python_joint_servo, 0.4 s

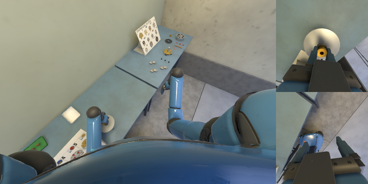R joints 15 11 104 0 -115 -15, 475 -324 179, 0 0 -100, 0 -100 0, 94. L joints -2 -16 120 0 -103 -17, 332 208 104, 0 0 -100, -32 -95 0, 31. Torso joints 845. Base. Camera 97 -11 895, 50 -8 -86, -17 -99 0
right.servo_j([0.267, 0.192, 1.821, 0.000, -2.010, -0.267])
right.gripper.move(0.094)
left.servo_j([-0.027, -0.287, 2.088, 0.001, -1.797, -0.300])
left.gripper.move(0.031)
torso.move(0.845)
base.move(0.000, 0.000, 0.000)

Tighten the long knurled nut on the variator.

right.servo_j([0.267, 0.191, 1.823, 0.000, -2.011, -0.267])
left.servo_j([-0.027, -0.289, 2.092, 0.002, -1.799, -0.692])
left.gripper.move(0.044)
